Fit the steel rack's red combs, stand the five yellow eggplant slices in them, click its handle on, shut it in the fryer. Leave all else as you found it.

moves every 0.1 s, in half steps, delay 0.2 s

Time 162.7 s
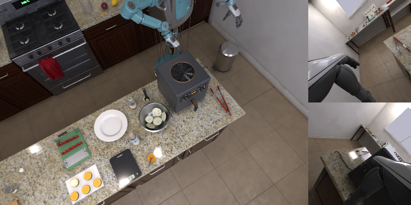C564 R516799508500600500575500434096t515488623i521606624m504606625e440707518 L619757531500600500425500566096t515512623i521394624m504394625e615737614

hold
B499499501
B497495502
B493490503
B489485505
B486480508
B483475509
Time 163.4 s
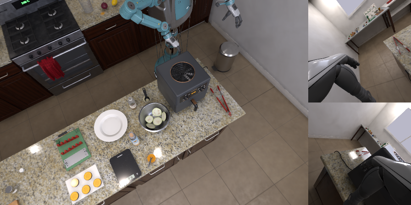C564 R514799508500600500575500434096t515488623i521606624m504606625e436707516 L617757531500600500424500566096t515512623i521394624m504394625e610737614

B480471511
B477467512
B475463514
B472459515
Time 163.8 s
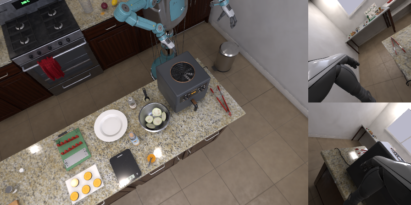C564 R504799504500600500577500437096t515488623i521606624m504606625e425707510 L606757530500600500422500563096t515512623i521394624m504394625e596737613

B469455517
B467452518
B466450519
B465447519
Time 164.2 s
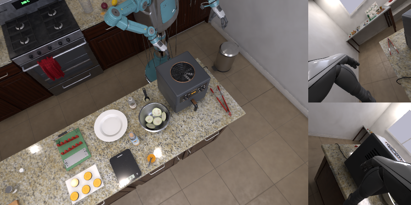C564 R488799498500600500580500441096t515488623i521606624m504606625e408707499 L588757529500600500419500559096t515512623i521394624m504394625e573737611

B463445520
B461443521
B461442522
B460441522
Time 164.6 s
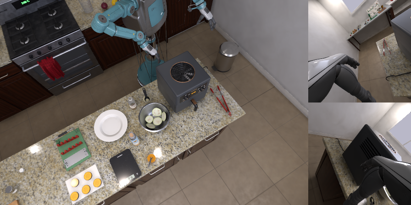C564 R468799489500600500584500446096t515488623i521606624m504606625e388707485 L566757526500600500416500554096t515512623i521394624m504394625e546737607

B460441522
B460441522
B460441522
B461441521
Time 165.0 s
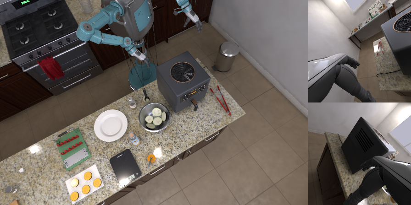C564 R446799477500600500587500451096t515488623i521606624m504606625e367707468 L542757521500600500412500548096t515512623i521394624m504394625e516737600

B462443521
B463445521
B464447520
B465449519
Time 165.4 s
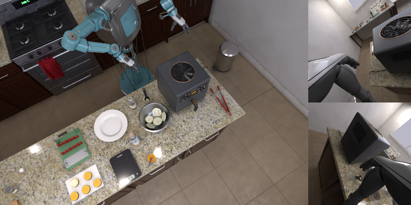C564 R426799464500600500590500457096t515488623i521606624m504606625e348707450 L519757515500600500409500542096t515512623i521394624m504394625e488737592

B467452518
B469455516
B472459515
B474463514
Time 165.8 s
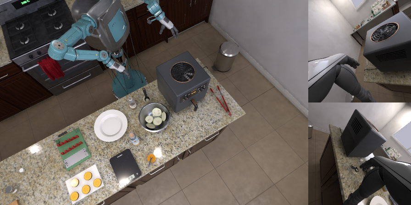C564 R410799453500600500593500463096t515488623i521606624m504606625e333707434 L499757508500600500407500537096t515512623i521394624m504394625e465737584

B477466513
B480470511
B483475509
B486480507
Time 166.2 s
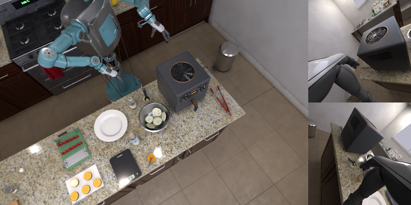C564 R398799443500600500594500467096t515488623i521606624m504606625e323707422 L485757503500600500406500533096t515512623i521394624m504394625e448737577

B489485506
B492490504
B496494502
B498497501
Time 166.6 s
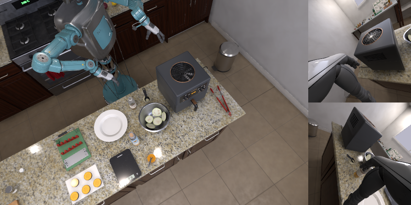C564 R392799438500600500595500469096t515488623i521606624m504606625e318707417 L478757499500600500405500531096t515512623i521394624m504394625e441737574

B497496502
B494492503
B491487505
B487483507
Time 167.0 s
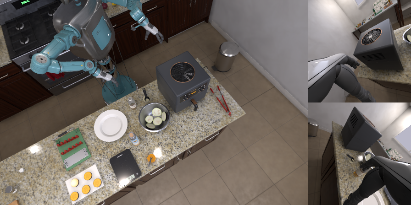C564 R391799437500600500595500469096t515488623i521606624m504606625e316707415 L477757499500600500405500530096t515512623i521394624m504394625e438737573

B483478508
B480474510
B477470512
B474466513
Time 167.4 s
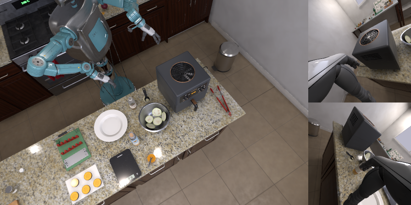C564 R385799432500600500596500471096t515488623i521606624m504606625e310707408 L469757496500600500404500528096t515512623i521394624m504394625e428737568

B472463514
B470460516
B467456517
B465453518
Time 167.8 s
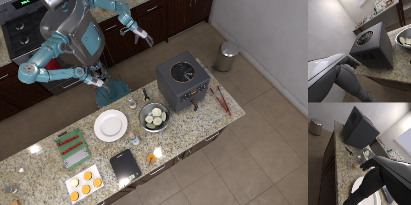C564 R374799423500600500597500475096t515488623i521606624m504606625e300707394 L455757490500600500403500524096t515512623i521394624m504394625e410737560

B463451519
B462449520
B460446520
B459445521
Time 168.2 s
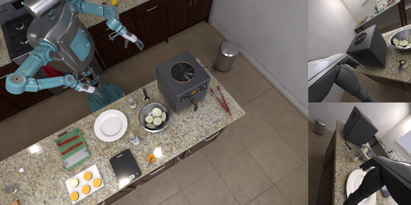C564 R359799409500600500598500481096t515488623i521606624m504606625e287707376 L436757481500600500402500519096t515512623i521394624m504394625e387737548

B458444522
B458443522
B457442522
B457442522
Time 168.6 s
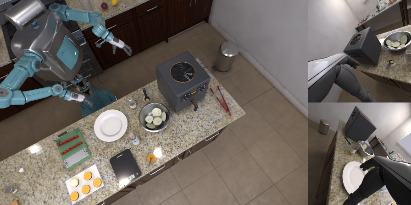C564 R343799392500600500599500488096t515488623i521606624m504606625e273707354 L415757469500600500401500512096t515512623i521394624m504394625e362737533

B457442523
B458443522
B459444522
B460445521
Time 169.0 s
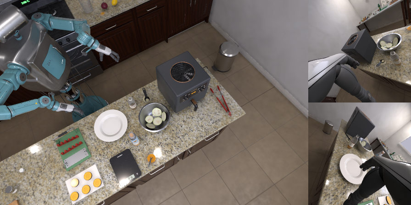C564 R328799373500600500600500495096t515488623i521606624m504606625e260707330 L394757455500600500400500505096t515512623i521394624m504394625e337737515

B460447520
B462449520
B464451519
B465454518
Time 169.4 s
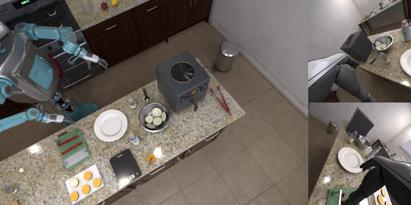C564 R315799355500600500600500501096t515488623i521606624m504606625e251707308 L376757440500600500400500499096t515512623i521394624m504394625e315737497

B467457517
B470460515
B473464514
B475467513
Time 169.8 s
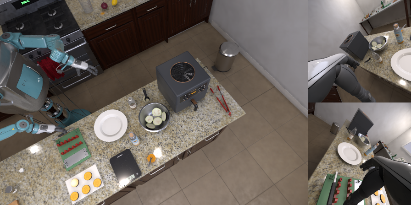C564 R305799338500600500600500507096t515488623i521606624m504606625e243707289 L361757427500600500400500493096t515512623i521394624m504394625e298737481

B478471511
B481475510
B484479508
B487484506
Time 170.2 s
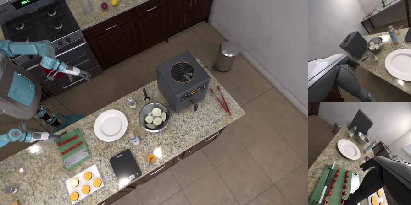C564 R298799327500600500599500510096t515488623i521606624m504606625e239707276 L351757418500600500401500489096t515512623i521394624m504394625e286737470

B491488505
B495492503
hold
hold
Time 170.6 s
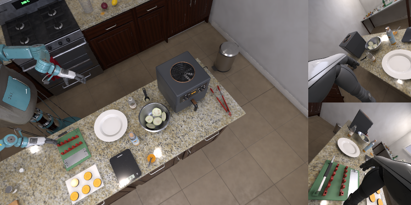C564 R295799321500600500599500512096t515488623i521606624m504606625e237707270 L346757413500600500401500488096t515512623i521394624m504394625e282737465

hold
hold
hold
hold
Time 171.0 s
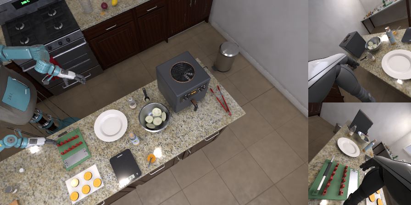C564 R296799321500600500599500512096t515488623i521606624m504606625e237707270 L347757413500600500401500488096t515512623i521394624m504394625e282737465

hold
hold
hold
hold
hold
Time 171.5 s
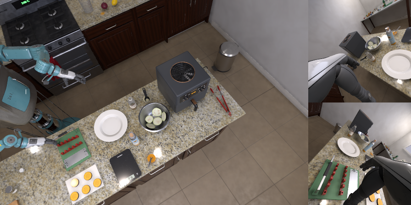C564 R295799321500600500599500512096t515488623i521606624m504606625e237707270 L347757413500600500401500488096t515512623i521394624m504394625e282737465

R502500498500502500500
R506502492502508500500
R511504483502518498500e492518490
R515506475504526498500e485530487
R519510471506534498500e483544485
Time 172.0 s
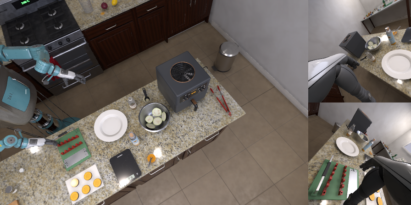C564 R297799319501600501600499506096t515488623i521606624m504606625e237708269 L347757413500600500401500488096t515512623i521394624m504394625e282737465

R521514469508540498500e487550487
R521520469510546500500e491560488
R521524473510548502500e498568490
R521530483510548504500e510578494
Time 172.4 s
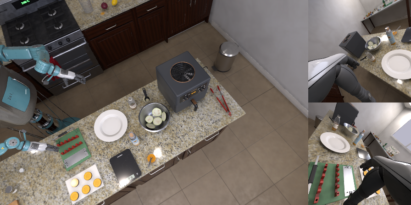C564 R301802313503600507597499477096t515488623i521606624m504606625e234718267 L347757413500600500401500488096t515512623i521394624m504394625e282737465

R522532493510548506500
R522532507510546508500
R523530517508542510500e545570516
R523524527504536508500e555560524
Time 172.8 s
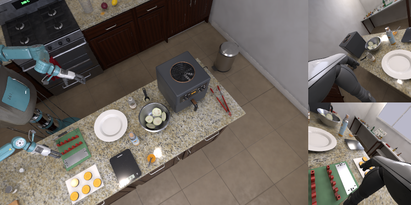C564 R305809311502599514583506445096t515488623i521606624m504606625e238735267 L347757413500600500401500488096t515512623i521394624m504394625e282737465

R528514535498532508500e569550531
R528506537494528508500e572540535
R528496535492522506500e570524537
R523490533490518504500e566512537
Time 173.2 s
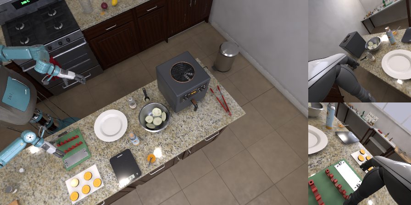C564 R311812318499599514567511426096t515488623i521606624m504606625e251746273 L347757413500600500401500488096t515512623i521394624m504394625e282737465

R523484529488516501500e560506537
R521480523486512501500e554500536
R519480517486510501500e545494530
R515482513490506498500e533492523
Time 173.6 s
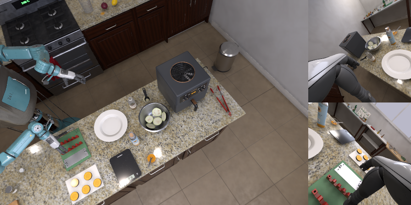C564 R316809324499600506557506418096t515488623i521606624m504606625e264747280 L347757413500600500401500488096t515512623i521394624m504394625e282737465

R510486508492504498500e521494513
R504492504e512496509
hold
hold
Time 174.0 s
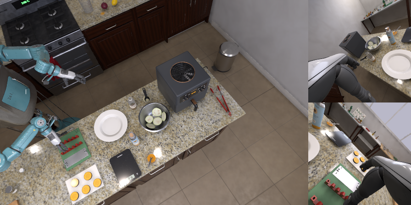C564 R318806325500600500554500416096t515488623i521606624m504606625e269746284 L347757413500600500401500488096t515512623i521394624m504394625e282737465

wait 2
Ri499500500m500490500
Ri497500500m500466493
Ri495500500m501445471
Ri495500500m502451457
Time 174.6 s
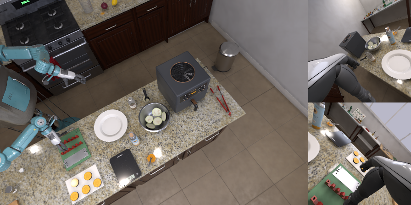C564 R318806326500600500554500416096t515488623i520606624m504592624e269746284 L347757413500600500401500488096t515512623i521394624m504394625e282737465

Rm502474462
hold
Rm500498493
Rm500499494
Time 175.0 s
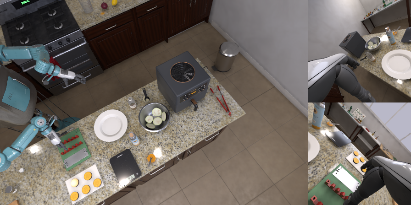C564 R318806325500600500554500416072t515488623i515605624m506544580e269746284 L347757413500600500401500488096t515512623i521394624m504394625e282737465

Rm500500496
R500504500e498512500 L500504500
R500514500e492540500 L500516500e500532490
R500532500e488568501 L500532500e501558484
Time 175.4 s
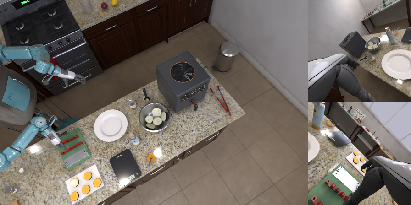C564 R318807325500600500554500416072t515488623i515605624m506544575e269747284 L347758413500600500401500488096t515512623i521394624m504394625e282737465

R500546500e486584503 L502546500e501572482
R500554500e486590505 L502554500e499576484
R500550500e488582507 L500550500e501568486
R500544500e492572504 L500544500e501562488
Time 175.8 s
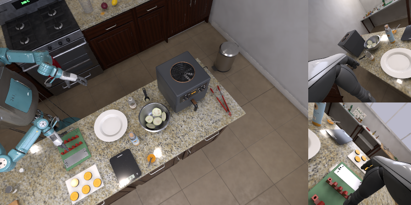C564 R318816325500600500554500416072t515488623i515605624m506544575e266763285 L347767413500600500401500488096t515512623i521394624m504394625e282751461

R500542500e492570504 L500542500e503558486
R500542500e490574506 L500542500e501560486
R500536500e490576508 L498534498e503556484
R500522500e494564508 L498520498e503546482
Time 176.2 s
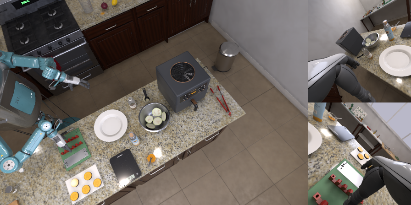C564 R318825325500600500554500416072t515488623i515605624m506544575e264779286 L347776413500600500401500488096t515512623i521394624m504394625e282765459

Le501526484
L500500500
hold
hold
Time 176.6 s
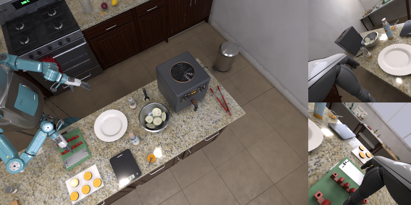C564 R318828325500600500554500416072t515488623i515605624m506544575e264787287 L347778413500600500401500488096t515512623i521394624m504394625e283771456

R500502500
hold
hold
hold
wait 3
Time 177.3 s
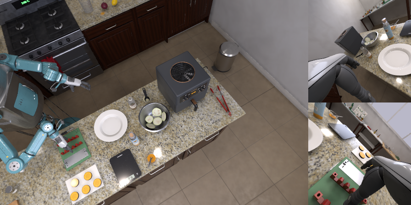C564 R318828325500600500554500416072t515488623i515605624m506544575e264787287 L347779413500600500401500488096t515512623i521394624m504394625e282771456

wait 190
R500508500t500505502i500490502
R500514500500502500500t500510502i500484502
R500518500t500511501i500484501
R500518500t500512500i500489500
R500518500t500510500i500489500
R500518500t500511500i500488500
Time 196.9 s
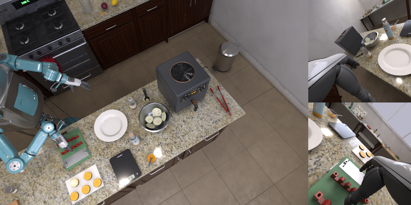C564 R318831325500600500553500416053t515498625i515589626m506544575e263788287 L347779413500600500401500488096t515512623i521394624m504394625e282771456

R500520500t500511500i500489500
R500520500t500510500i500488500
R500520502t500509500i500494500
R500518500t500509500i500495500
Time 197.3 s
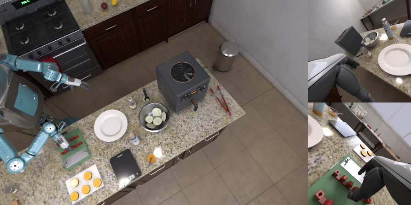C564 R318835325500600500554500416033t515512625i515575626m506544575e262789287 L347779413500600500401500488096t515512623i521394624m504394625e282771456

R500510500t500510500
R500504500t501512497i502484496m500500498
Rt500501500i500499500m500500499
Rt500505499i500496499
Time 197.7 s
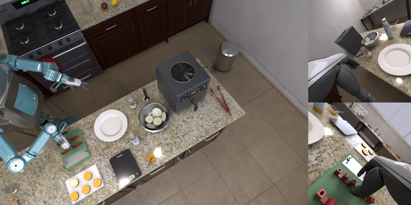C564 R318838325500600500554500416018t515523625i515569626m506544575e262790288 L347779413500600500401500488096t515512623i521394624m504394625e282771456

R500502500t499499501i499503501m500500501
R498514500t499503501i499498501
R496528500500500498500t500503501
R498528500t500505500i500496500
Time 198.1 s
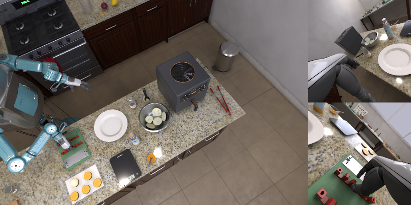C564 R318838325500600500554500416012t515527624i516564625m506544574e261791288 L347779413500600500401500488096t515512623i521394624m504394625e282771456

R500518500t500506500i501494500
R500510500t500506500i501494500
Rt500505500i501494500
Rt500502499i500498499
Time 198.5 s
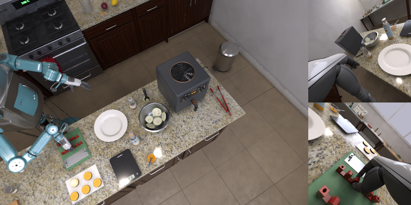C564 R318843326501600500554500416004t515532625i516559626m506544574e260792288 L347779413500600500401500488096t515512623i521394624m504394625e282771456

Rt500506498i501494498m500500499
Rt501510496i502490496m500500497
Rt501513495i502487495
Rt501512496m500500497
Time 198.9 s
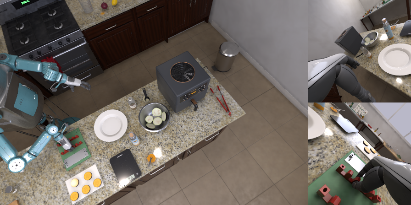C564 R318844325501600500554500416002t515534624i516557626m506544574e260792288 L347779413500600500401500488096t515512623i521394624m504394625e282771456

R500496500m500500497
R500490500m500500497
R500480498m500500497
R504468494500500502500
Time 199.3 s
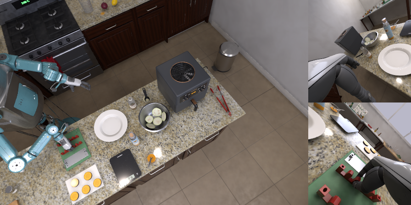C564 R318843325501600500554500416001t515535624i516556625m506544570e260792288 L347779413500600500401500488096t515512623i521394624m504394625e282771456

R509460486m500500497
R524462461498500504500
R537472440494500508500
R534492444m500500497e503472486
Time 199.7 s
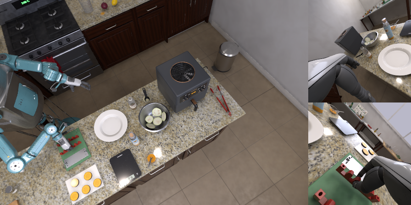C564 R319836323500600500554500416001t515534624i516556625m506544567e261788286 L347779413500600500401500488096t515512623i521394624m504394625e282771456

R522510465498500504500
R509512484
R502504496
hold
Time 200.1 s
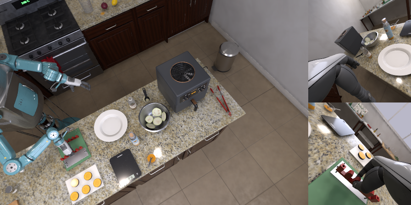C564 R325835313495600497553500415001t515535624i516556625m506544564e262785284 L347779413500600500401500488096t515512623i521394624m504394625e282771456

hold
R500504500496502498500
R500508500492502496500
R500510502494502496500
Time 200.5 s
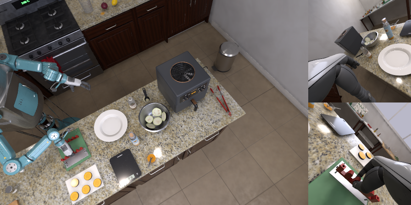C564 R325836313495600497553500415001t515535624i516556625m506544563e262785284 L347779413500600500401500488096t515512623i521394624m504394625e282771456

R500508500
R500508498
R500508500
R500508500
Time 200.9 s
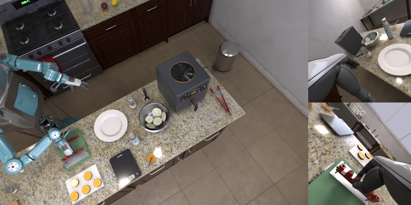C564 R325838313497600494552496415001t515535624i516556625m506544563e262786285 L347779413500600500401500488096t515512623i521394624m504394625e282771456

R500510500
R500514500
R500516500
R500516500
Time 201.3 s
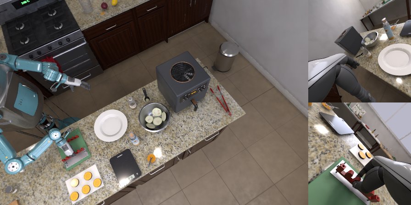C564 R325840313497600494552496415001t515534624i516556625m506544563e261787286 L347779413500600500401500488096t515512623i521394624m504394625e282771456

R500516500
R500512500
R500504500
hold
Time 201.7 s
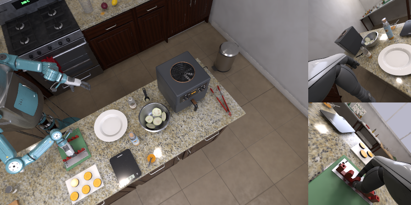C564 R325843313497600494552496415001t515534624i516556625m506544563e261788286 L347779413500600500401500488096t515512623i521394624m504394625e282771456

hold
Rt501506498i501494498 L500500500
Rt501500500i500500501
Rt500499500i500501500
Rt500499500i500501500
Rt500498500i500502499
Rt500497500i500503500
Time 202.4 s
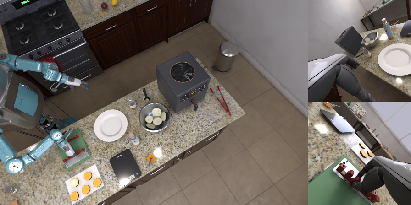C564 R325843313497600494552496415003t515533624i516558626m506544563e261789286 L347779413500600500401500488096t515512623i521394624m504394625e282771456

Rt500492500i499510500m500501503
Rt500494500m500499504
Rm500497505
R500500500m500499506
